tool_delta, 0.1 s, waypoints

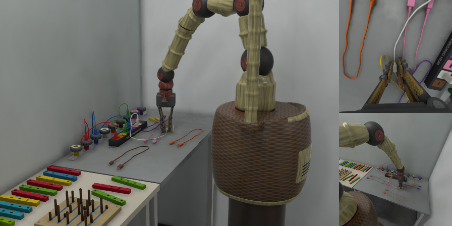R -18 711 2188, 0 100 8, -100 0 6, 17. Base. Camera 734, 0 28 96, 100 0 0

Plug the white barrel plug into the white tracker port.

R500500501500500500483 B500499500
